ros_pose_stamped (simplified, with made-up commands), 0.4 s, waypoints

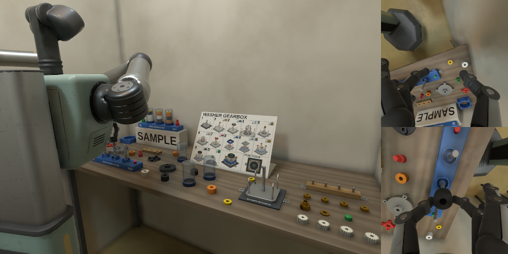R 503 107 972, -4 -1 -100, -100 0 4, 32, tips 0 -28 145, 23 81 144, 0 21 146, -23 80 144. L 462 402 1090, 0 0 -100, 70 71 0, 61, tips 0 41 145, 23 -102 129, 0 -39 146, -23 -99 133. Base. Camera -549 -564 1291, 95 21 -22, 21 -98 -3
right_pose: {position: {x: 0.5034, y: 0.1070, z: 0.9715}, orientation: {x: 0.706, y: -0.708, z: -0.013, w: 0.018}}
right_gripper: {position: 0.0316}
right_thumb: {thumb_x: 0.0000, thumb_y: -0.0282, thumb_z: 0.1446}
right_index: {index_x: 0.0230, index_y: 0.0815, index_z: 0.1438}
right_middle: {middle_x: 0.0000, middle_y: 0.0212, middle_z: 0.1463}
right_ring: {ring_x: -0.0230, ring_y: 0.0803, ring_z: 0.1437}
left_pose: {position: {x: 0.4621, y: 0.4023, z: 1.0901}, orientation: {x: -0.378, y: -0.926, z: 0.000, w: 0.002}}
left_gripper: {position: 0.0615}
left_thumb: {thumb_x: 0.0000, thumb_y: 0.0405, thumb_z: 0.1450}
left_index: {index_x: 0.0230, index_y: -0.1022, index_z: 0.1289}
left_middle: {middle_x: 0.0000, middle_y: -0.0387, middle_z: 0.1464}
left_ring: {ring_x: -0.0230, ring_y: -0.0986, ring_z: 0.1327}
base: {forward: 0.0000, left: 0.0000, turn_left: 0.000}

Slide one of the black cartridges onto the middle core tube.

right_pose: {position: {x: 0.5037, y: 0.1086, z: 0.9641}, orientation: {x: 0.706, y: -0.708, z: -0.013, w: 0.019}}
right_gripper: {position: 0.0166}
right_thumb: {thumb_x: 0.0000, thumb_y: -0.0231, thumb_z: 0.1436}
right_index: {index_x: 0.0230, index_y: 0.0817, index_z: 0.1437}
right_middle: {middle_x: 0.0000, middle_y: 0.0129, middle_z: 0.1441}
right_ring: {ring_x: -0.0230, ring_y: 0.0802, ring_z: 0.1438}
left_pose: {position: {x: 0.4622, y: 0.4024, z: 1.0900}, orientation: {x: -0.378, y: -0.926, z: 0.000, w: 0.002}}
left_gripper: {position: 0.0616}
left_thumb: {thumb_x: 0.0000, thumb_y: 0.0409, thumb_z: 0.1450}
left_index: {index_x: 0.0230, index_y: -0.1023, index_z: 0.1288}
left_middle: {middle_x: 0.0000, middle_y: -0.0386, middle_z: 0.1464}
left_ring: {ring_x: -0.0230, ring_y: -0.1027, ring_z: 0.1287}
